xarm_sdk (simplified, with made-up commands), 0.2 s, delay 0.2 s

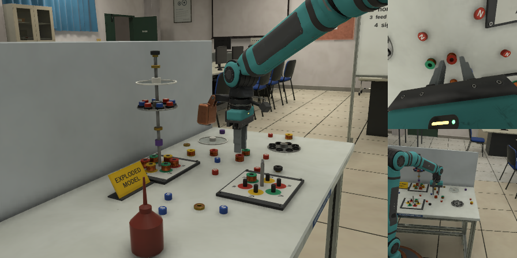R 606 -269 45, -1 1 -100, -8 100 1, 34. Camera 152 695 358, 53 -82 -23, -84 -54 -2
arm.set_servo_cartesian([605.6, -269.1, 44.9, 179.6, -0.3, -175.3])
arm.set_gripper_position(264)

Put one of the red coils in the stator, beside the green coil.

arm.set_servo_cartesian([607.8, -271.2, 36.5, 179.9, -0.2, -175.8])
